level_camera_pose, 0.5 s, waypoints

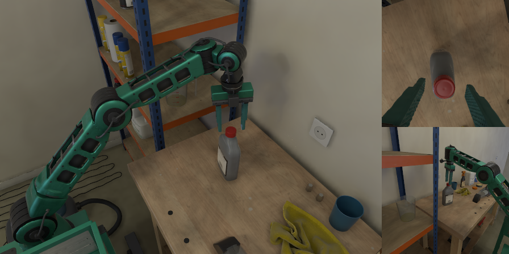R 128 684 745, 6 100 0, 100 -6 5, 70. Camera 924, -1 68 74, 100 2 0
R532671436506600500600494505070

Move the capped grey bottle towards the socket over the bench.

R530666436526597500577479560067
